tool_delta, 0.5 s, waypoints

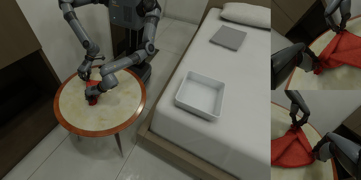R -324 686 665, -10 98 -18, -48 -20 -85, 0, tips 16 38 124, 24 51 125, 6 50 125, -13 48 121. L -253 697 513, -18 98 0, 98 18 1, 0, tips 15 -37 124, 24 -51 125, 6 -53 125, -13 -48 121. Camera 1285, 3 77 64, 100 -3 0

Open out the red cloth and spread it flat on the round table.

R498499500500500500500t503523490i499484493m500493496r500500500 L498502501500500500537t502516500i502479500m500477500r497476500
